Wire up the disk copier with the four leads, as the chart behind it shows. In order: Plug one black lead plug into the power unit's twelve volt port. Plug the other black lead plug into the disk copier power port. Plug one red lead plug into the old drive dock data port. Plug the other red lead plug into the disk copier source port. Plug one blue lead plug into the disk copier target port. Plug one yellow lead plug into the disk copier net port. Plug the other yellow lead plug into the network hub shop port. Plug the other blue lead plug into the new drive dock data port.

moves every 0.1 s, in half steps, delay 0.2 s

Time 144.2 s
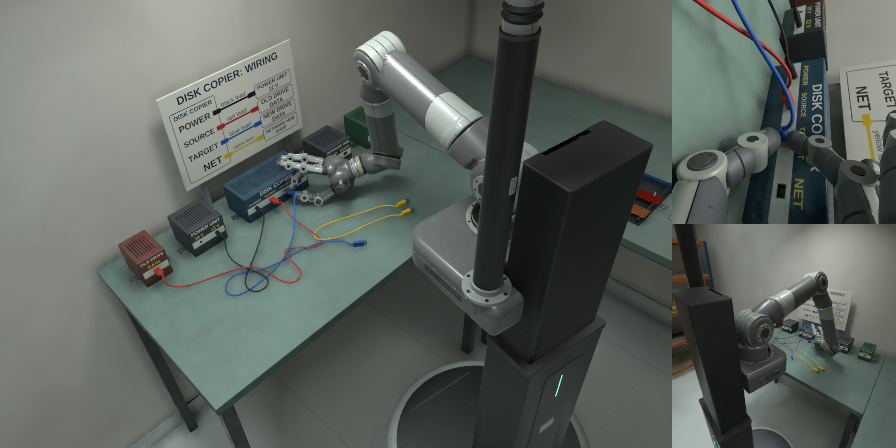C542 R450755578405530491468407518004t500484676i530606671m500512678r470595676e513643546

R492506504498498493500
R492504506499500496500t500513494
R492504506
R490504505501500498500
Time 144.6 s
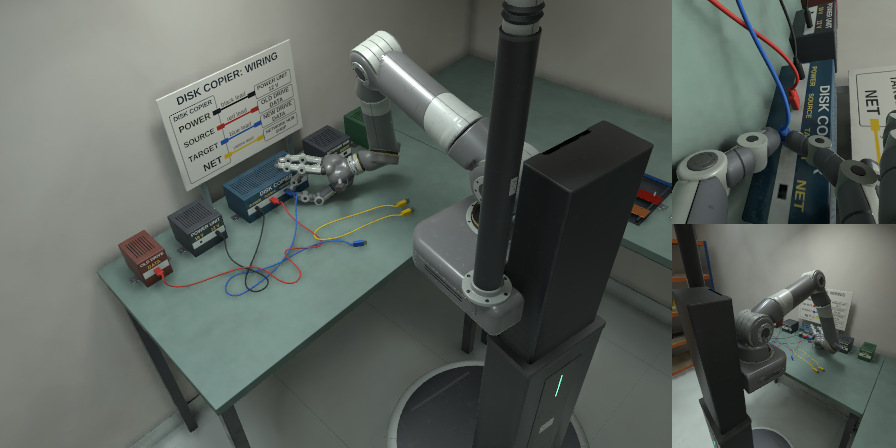C542 R450756578407535489464408517004t500484676i530606671m500511677r470594676e511642545

hold
hold
Rm500484494
Rt500517492m500481492r500501500
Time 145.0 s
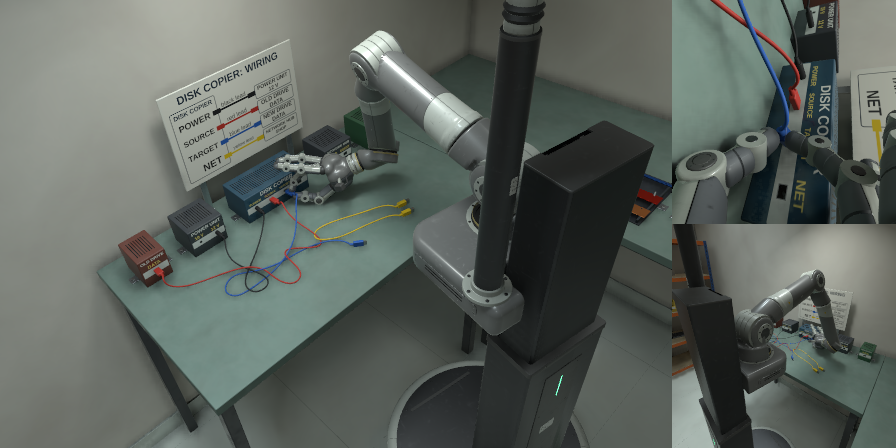C542 R449756579407536489463408516004t500483676i530606671m500511677r470594676e511642544

R490504505t500520491m500477490e490504492
R487504506501500498500m500476489
R485504508r500499500
R484506509
R482506509499502497500m500475488
